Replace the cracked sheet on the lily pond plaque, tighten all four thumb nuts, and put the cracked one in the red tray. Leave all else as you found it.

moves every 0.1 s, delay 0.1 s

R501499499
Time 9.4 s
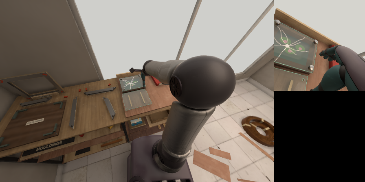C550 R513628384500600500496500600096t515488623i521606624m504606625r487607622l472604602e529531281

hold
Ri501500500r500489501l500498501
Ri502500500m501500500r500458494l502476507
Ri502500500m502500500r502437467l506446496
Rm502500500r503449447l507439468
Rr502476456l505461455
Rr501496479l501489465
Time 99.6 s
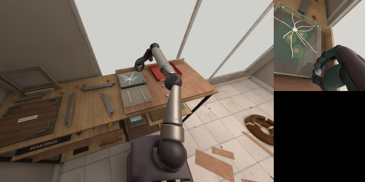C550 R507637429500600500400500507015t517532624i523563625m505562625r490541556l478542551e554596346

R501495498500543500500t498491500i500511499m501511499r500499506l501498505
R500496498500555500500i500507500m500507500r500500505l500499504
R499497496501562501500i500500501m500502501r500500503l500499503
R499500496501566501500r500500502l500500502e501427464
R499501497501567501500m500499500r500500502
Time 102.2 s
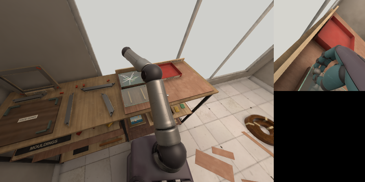C550 R506637429499600500592500539011t515534623i524560625m506559623r490540559l479540554e519572335

R502500499500452500500
R502499499500437500500e550459475
R502500498501428500500m500492497r499501499l500501499
R502500498501426500500
R502500498501428500500e572496492
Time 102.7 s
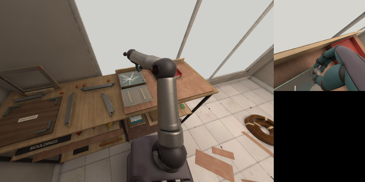C550 R506637430499600499556501583011t515534624i524560625m506559623r490541557l479541552e532560329

R501500498501430500500t502524490i497488495r500501499
R501500498501432500500
R501500499502432501500
R502499499502433502500e565566524
R502499499501433502500
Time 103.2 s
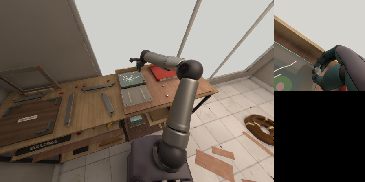C550 R506637429501600499468502595011t516535623i523562625m506559624r490542556l478542551e558564329

R502499499501433502500
R502498500501433502500
R502499499501438502500
R501499499500449502500t501522491i498485495r500501500
R501499498500462502500t500514495i499491497m500495498
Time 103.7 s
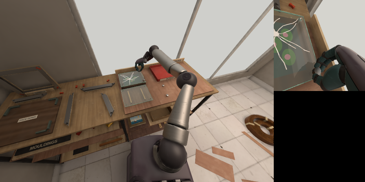C550 R506637429501600500407501537011t516535623i523562625m506560624r490542556l478542551e565589340

R501499498500477501500t500502500i500498500m500499500r500500499
R501498498500491501500t500498500i500502500m500502500r500499500
R501497497500505500500t500496500i500504500m500504500
R501496498500520500500t500491500i500508500m500508500r500499502l500499501e531488490
R501495498500537500500t499490500i500509500m500510500r500499504e548475479
